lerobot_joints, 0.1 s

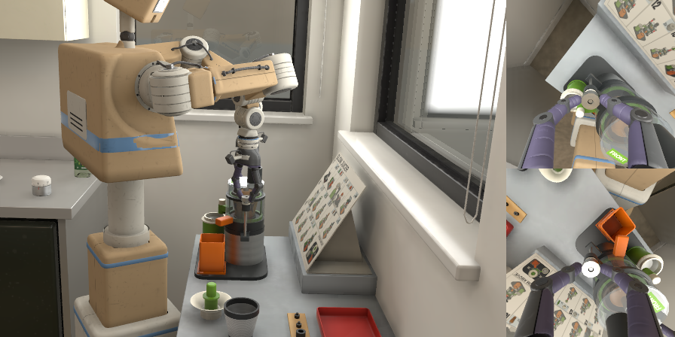R joints 98 -1 -111 93 -68 7 78, 349 -63 1014, 0 0 -100, -28 96 0, 26, tips 0 -21 147, 0 22 147. L joints 102 -2 -128 71 -57 23 -88, 446 110 1013, 0 0 -100, 28 -96 0, 26, tips 0 22 146, 0 -21 147. Torso joints 647. Base. Camera -460 -1454 1525, 49 83 -26, 86 -50 4
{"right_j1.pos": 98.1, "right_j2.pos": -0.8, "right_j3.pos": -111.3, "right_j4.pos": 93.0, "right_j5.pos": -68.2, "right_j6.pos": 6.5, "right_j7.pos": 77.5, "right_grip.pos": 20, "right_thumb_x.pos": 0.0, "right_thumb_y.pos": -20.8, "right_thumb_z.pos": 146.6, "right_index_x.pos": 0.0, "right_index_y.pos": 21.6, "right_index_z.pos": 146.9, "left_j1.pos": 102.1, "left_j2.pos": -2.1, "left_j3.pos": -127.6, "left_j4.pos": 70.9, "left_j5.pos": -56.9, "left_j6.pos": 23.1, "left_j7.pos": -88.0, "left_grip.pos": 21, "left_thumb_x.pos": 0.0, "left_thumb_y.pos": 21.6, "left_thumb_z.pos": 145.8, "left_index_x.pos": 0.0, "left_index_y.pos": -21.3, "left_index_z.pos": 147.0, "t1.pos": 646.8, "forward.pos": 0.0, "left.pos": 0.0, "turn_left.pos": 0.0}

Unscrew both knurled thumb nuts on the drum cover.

{"right_j1.pos": 97.7, "right_j2.pos": -0.7, "right_j3.pos": -110.7, "right_j4.pos": 92.7, "right_j5.pos": -68.8, "right_j6.pos": 6.4, "right_j7.pos": 81.1, "right_grip.pos": 8, "right_thumb_x.pos": 0.0, "right_thumb_y.pos": -15.8, "right_thumb_z.pos": 144.6, "right_index_x.pos": 0.0, "right_index_y.pos": 14.6, "right_index_z.pos": 144.9, "left_j1.pos": 102.3, "left_j2.pos": -2.2, "left_j3.pos": -127.8, "left_j4.pos": 71.2, "left_j5.pos": -56.8, "left_j6.pos": 23.2, "left_j7.pos": -91.7, "left_grip.pos": 8, "left_thumb_x.pos": 0.0, "left_thumb_y.pos": 19.6, "left_thumb_z.pos": 145.8, "left_index_x.pos": 0.0, "left_index_y.pos": -17.3, "left_index_z.pos": 146.1, "t1.pos": 646.1, "forward.pos": 0.1, "left.pos": 0.0, "turn_left.pos": 0.0}
